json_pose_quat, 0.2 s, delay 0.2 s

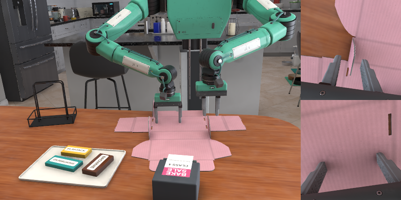R 500 -170 15, 0 0 -100, -1 -100 0, 92. L 642 -5 105, 1 1 -100, -2 -100 -1, 36. Base. Camera 1712 -164 542, -94 -6 -33, -5 100 -5
{"right": {"position": [0.500, -0.170, 0.015], "rotation": [0.000, 1.000, -0.005, 0.002], "gripper": 0.092}, "left": {"position": [0.642, -0.005, 0.105], "rotation": [0.004, -1.000, 0.008, -0.003], "gripper": 0.036}, "base": [0.000, 0.000, 0.000]}

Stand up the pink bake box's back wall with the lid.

{"right": {"position": [0.500, -0.171, 0.003], "rotation": [0.002, 1.000, -0.005, 0.002]}, "left": {"position": [0.645, -0.005, 0.104], "rotation": [0.004, -1.000, 0.008, -0.002]}}
